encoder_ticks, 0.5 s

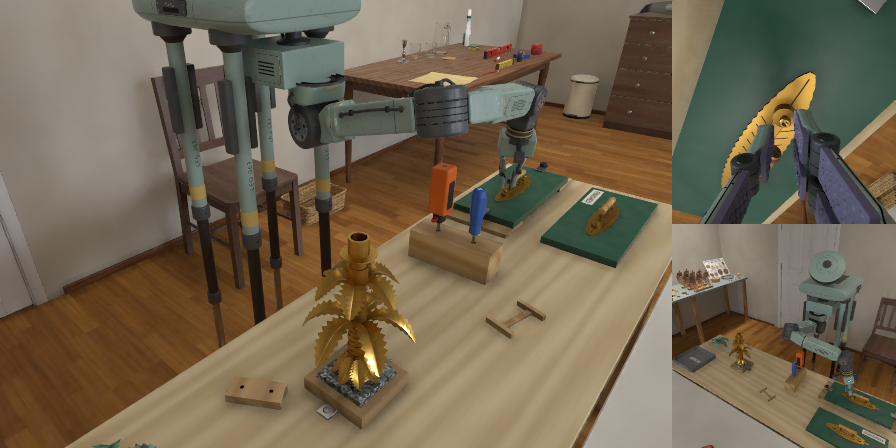R joints 11 106 -94 105 -68 69 150, 562 385 842, -13 23 -96, -87 -50 0, 16. Torso joints 606. Base. Camera 1016 -814 1367, -59 65 -48, 75 67 -1
2171,3252,976,3237,1273,2830,3760,16,606,0,0,2048

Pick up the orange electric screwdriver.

2249,3307,1090,3251,1361,2957,3622,26,606,0,0,2048
